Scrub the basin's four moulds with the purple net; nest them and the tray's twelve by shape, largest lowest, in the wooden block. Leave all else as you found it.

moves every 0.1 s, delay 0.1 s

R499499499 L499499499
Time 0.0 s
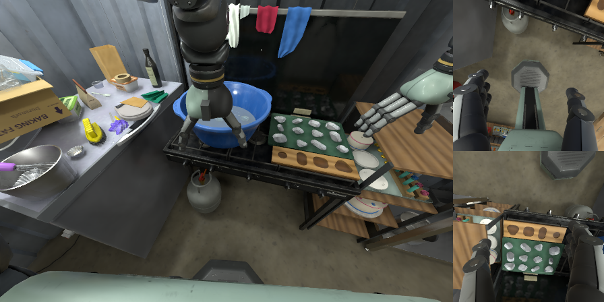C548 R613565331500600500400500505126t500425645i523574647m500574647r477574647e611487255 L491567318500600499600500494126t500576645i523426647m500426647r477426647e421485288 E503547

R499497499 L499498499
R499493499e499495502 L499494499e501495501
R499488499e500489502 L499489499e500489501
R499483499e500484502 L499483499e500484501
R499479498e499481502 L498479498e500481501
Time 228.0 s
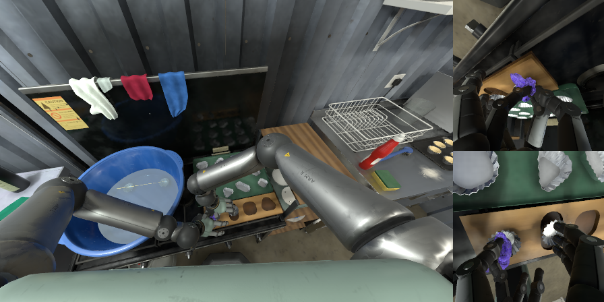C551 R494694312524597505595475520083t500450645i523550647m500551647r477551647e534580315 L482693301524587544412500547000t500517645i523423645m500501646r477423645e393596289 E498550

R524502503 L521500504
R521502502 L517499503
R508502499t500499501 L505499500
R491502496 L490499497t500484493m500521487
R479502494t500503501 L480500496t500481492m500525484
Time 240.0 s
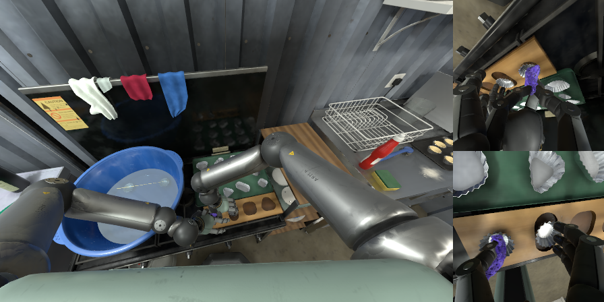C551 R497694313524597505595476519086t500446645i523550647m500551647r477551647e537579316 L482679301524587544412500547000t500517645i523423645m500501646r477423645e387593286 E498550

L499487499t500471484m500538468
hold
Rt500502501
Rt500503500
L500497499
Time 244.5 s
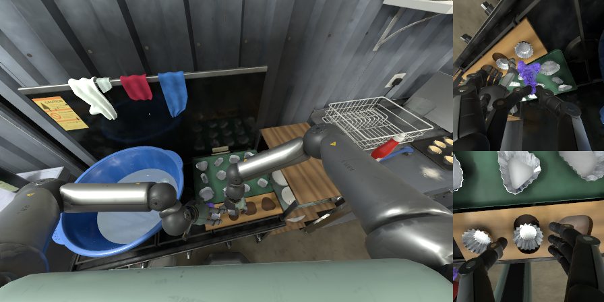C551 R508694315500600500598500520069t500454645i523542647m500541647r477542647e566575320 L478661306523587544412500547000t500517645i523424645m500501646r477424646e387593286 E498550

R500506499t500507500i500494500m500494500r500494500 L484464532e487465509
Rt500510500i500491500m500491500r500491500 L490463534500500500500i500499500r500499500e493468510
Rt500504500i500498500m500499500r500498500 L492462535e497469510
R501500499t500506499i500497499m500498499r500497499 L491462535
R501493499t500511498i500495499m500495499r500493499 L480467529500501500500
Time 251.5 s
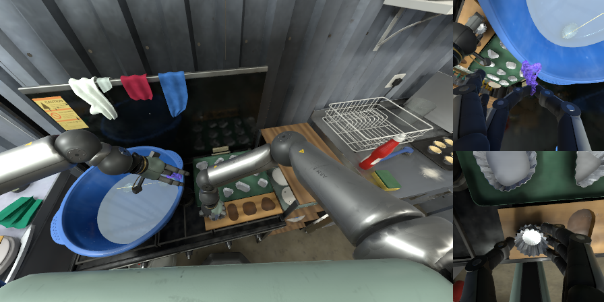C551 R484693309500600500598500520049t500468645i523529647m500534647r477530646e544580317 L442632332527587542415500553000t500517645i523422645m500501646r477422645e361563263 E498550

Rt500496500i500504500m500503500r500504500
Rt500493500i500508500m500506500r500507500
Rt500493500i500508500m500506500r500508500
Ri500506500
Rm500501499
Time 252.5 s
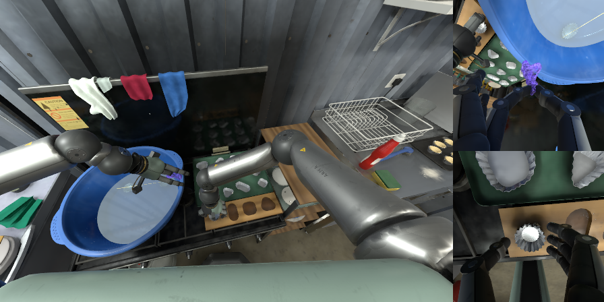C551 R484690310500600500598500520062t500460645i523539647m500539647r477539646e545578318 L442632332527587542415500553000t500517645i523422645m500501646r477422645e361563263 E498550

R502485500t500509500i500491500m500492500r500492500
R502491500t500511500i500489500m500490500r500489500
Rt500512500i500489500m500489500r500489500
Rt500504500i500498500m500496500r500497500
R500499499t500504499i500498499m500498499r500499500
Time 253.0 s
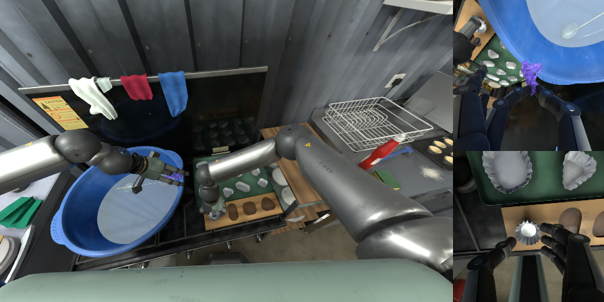C551 R485686310500600500598500520037t500472645i523526647m500527647r477527646e547575319 L442632332527587542415500553000t500517645i523422645m500501646r477422645e361563263 E498550

Rt500501500i500499500m500499500r500500501
Rt500504500i500495500m500496500r500496500
hold
Rm500496500r500495500
Rt500503500m500498500r500498500
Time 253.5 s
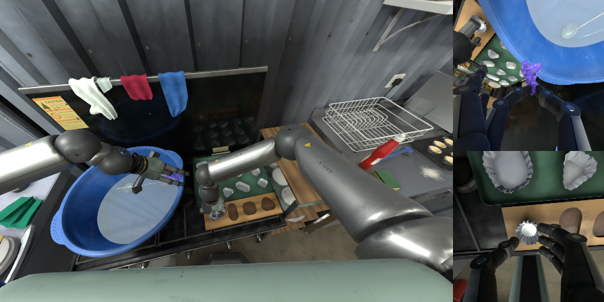C551 R484686310500600500598500520030t500476645i523522646m500524646r477524646e546575319 L442632332527587542415500553000t500517645i523422645m500501646r477422645e361563263 E498550

R501501500t500500501
R501505499t500501500i500499500r500499500
R501509499t500506498i500496499m500497499r500496499
R501510499t500501500i500499500m500500501r500499500
R501509499m500499500
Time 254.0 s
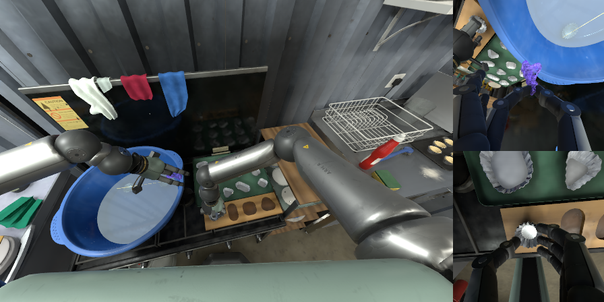C551 R484689310500600500598500520025t500479644i523520646m500521646r477521646e546578318 L442632332527587542415500553000t500517645i523422645m500501646r477422645e361563263 E498550

R501508499t500498501
R501507499i500501500
hold
R502505499t500498501m500501501
hold
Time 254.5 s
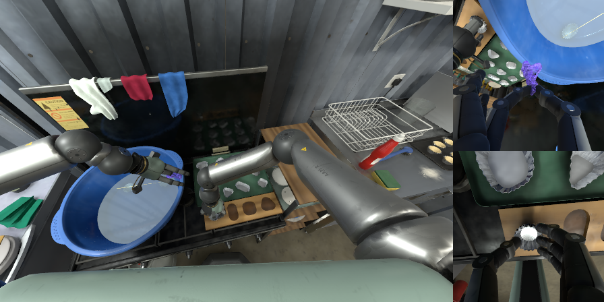C551 R484691311500600500598500520024t500478644i523521646m500520646r477522646e545579318 L442632333527587542415500553000t500517645i523422645m500501646r477422645e361563264 E498550

Rr500499501
R502505500t500497501m500502501
hold
Rm500503501r500498501
Rt500497501r500498500
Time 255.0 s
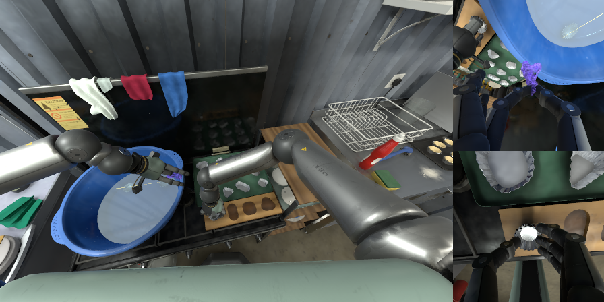C551 R484691311500600500598500520023t500478644i523521646m500519646r477522647e545579318 L442632333527587542415500553000t500517645i523422645m500501646r477422645e361563264 E498550

Rt500496502m500505502
hold
R503502499t500495502m500506502
R503494499
R504483500t500493501i500502500m500509501r500500499
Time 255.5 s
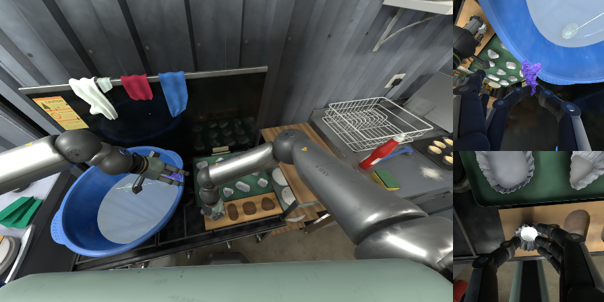C551 R484691310500600500598500520024t500477645i523521646m500519646r477522647e546579318 L442632333527587542415500553000t500517645i523422645m500501646r477422645e361563263 E498550

R506472502500501501500t500494500i500505500m500508500r500504499
R512466504500503502500t500497499m500503499r500505500
R522464508500506505500t500500499m500500499
R531464512500510508500
R538465516500512510500m500499500
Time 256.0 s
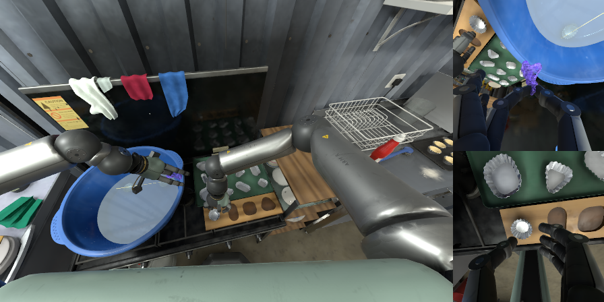C551 R491675313495600501599505514037t500472645i523526646m500527647r477526647e557570321 L443632332527587542415500553000t500517645i523422645m500501646r477422645e361563263 E498550

R540467517500512510500
R539468516500512510500e565478487
R539467517500512510500e566480480
R539468516500512510500e564485473
R540469517501512510500e560485468
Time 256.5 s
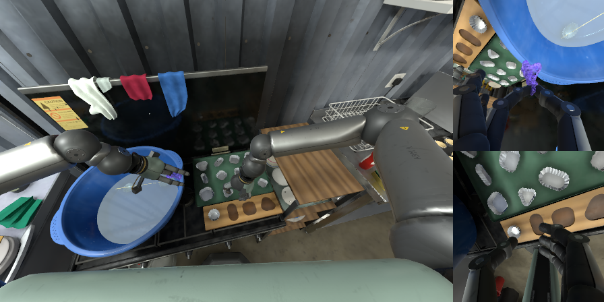C551 R511657323476597505597524491036t500472645i523526646m500526647r477526647e593559316 L442632332527587542415500553000t500517645i523422645m500501646r477422645e361563263 E498550

R540469517501512510500e556488463
R538470517500511509500
R531475513500509508500
R522482509500507506500
R512490505
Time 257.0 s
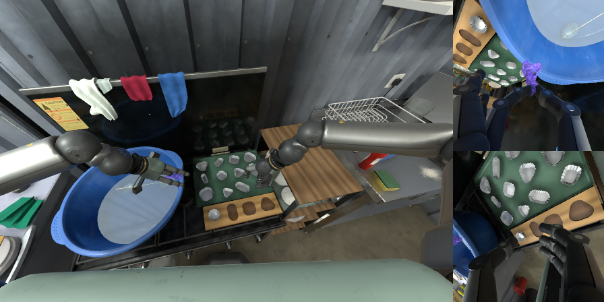C551 R531642332461591512587540472036t500472645i523526646m500526647r477526647e623553295 L442632332527587542415500553000t500517645i523422645m500501646r477422645e360563263 E498550

hold
hold
hold
hold
hold
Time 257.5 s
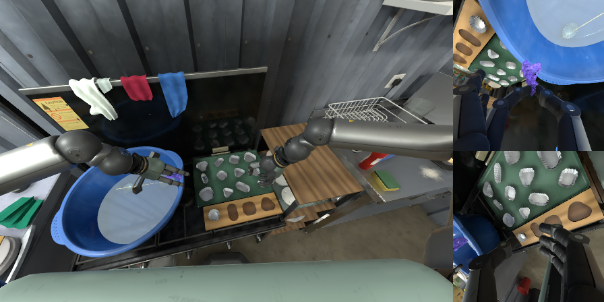C551 R532641333461591512587541472036t500472645i523526646m500526647r477526647e624553294 L442632332527587542415500553000t500517645i523422645m500501646r477422645e360563263 E498550

R500499498
hold
hold
hold
hold
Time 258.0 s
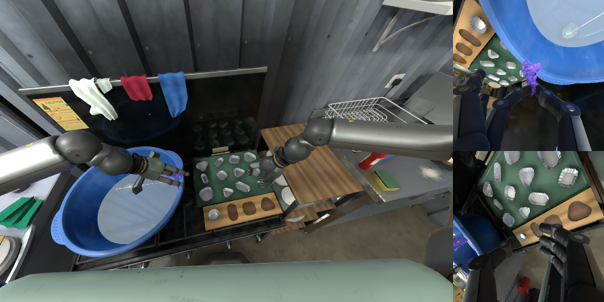C551 R532641333461591512587541472036t500472645i523526646m500526647r477526647e624553294 L442632332527587542415500553000t500517645i523422645m500501646r477422645e360563263 E498550

hold
hold
hold
hold
B500500502
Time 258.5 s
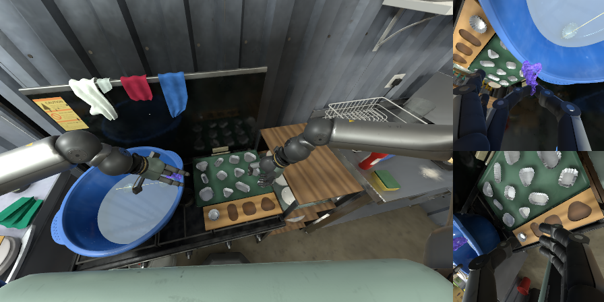C551 R532641333461591512587541472036t500472645i523526646m500526647r477526647e624553294 L442632332527587542415500553000t500517645i523422645m500501646r477422645e360563263 E498550

B500500507
B500500516
B500500527
B500500537
B500500545
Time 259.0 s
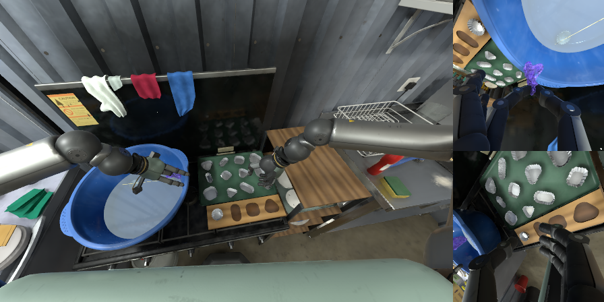C551 R532641333461591512587541472036t500472645i523526646m500526647r477526647e624553294 L442632332527587542415500553000t500517645i523422645m500501646r477422645e360563263 E498550

B499500552
B499500561
B499500568
B500500571
B500500575
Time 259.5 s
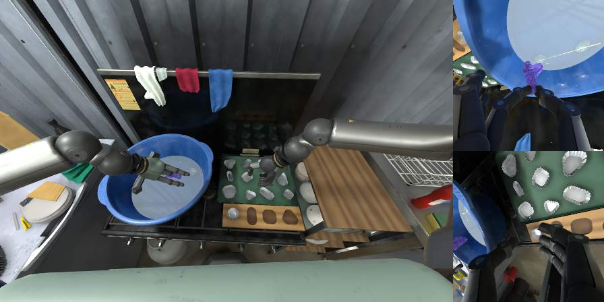C551 R532641333461591512587541472036t500472645i523526646m500526647r477526647e626553290 L442632332527587542415500553000t500517645i523422645m500501646r477422645e361563267 E498550

B500500578
B499500581
B499500581
B499500580
B500500577
